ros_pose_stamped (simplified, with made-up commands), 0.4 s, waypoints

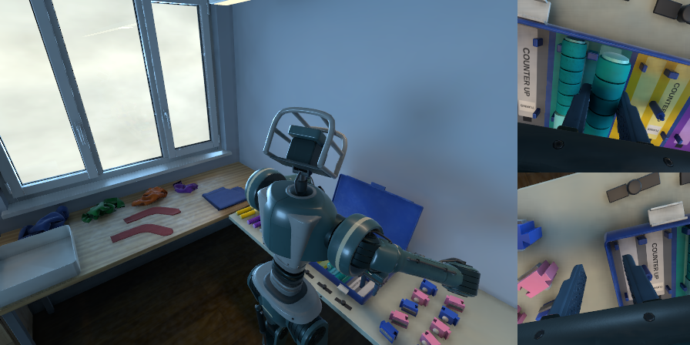R 322 -163 104, 1 0 -100, -1 100 0, 45. L 360 41 70, 0 1 -100, -2 100 1, 30. Base. Camera -538 -521 1064, 54 72 -44, 79 -61 -1
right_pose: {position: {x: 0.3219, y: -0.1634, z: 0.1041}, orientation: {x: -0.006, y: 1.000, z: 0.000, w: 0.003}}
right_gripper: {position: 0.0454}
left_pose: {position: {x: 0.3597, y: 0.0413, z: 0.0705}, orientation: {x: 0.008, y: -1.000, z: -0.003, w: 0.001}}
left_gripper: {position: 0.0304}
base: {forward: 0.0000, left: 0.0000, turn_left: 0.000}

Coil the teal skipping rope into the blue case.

right_pose: {position: {x: 0.3217, y: -0.1633, z: 0.1042}, orientation: {x: -0.006, y: 1.000, z: 0.000, w: 0.003}}
left_pose: {position: {x: 0.3626, y: 0.0413, z: 0.0555}, orientation: {x: 0.003, y: -1.000, z: -0.003, w: 0.001}}
left_gripper: {position: 0.0007}
base: {forward: 0.0000, left: 0.0002, turn_left: 0.000}
